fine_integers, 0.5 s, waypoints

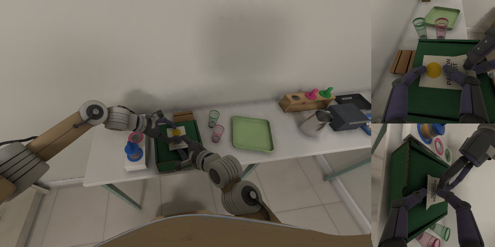R 377 -28 976, 69 42 -59, 64 4 77, 18, tips 0 -20 147, 0 15 146. L 453 -15 964, 14 -74 -66, -99 -15 -4, 33, tips 0 28 147, 0 -21 147. Base. Head -8 54. Camera 86 -9 1521, 58 -8 -81, -14 -99 0
37675,-2778,97588,15660,20154,12098,1791,0,-1988,14673,0,1463,14632,45272,-1535,96377,18623,-16246,8820,3306,0,2821,14685,0,-2145,14673,0,0,0,-1375,9421

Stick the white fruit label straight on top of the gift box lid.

37268,-2746,97706,15696,20210,12080,1372,0,-1542,14457,0,1455,14628,45435,-1349,95766,18768,-16324,8855,2932,0,1958,14599,0,-2566,14685,-8,15,1,-1373,9421
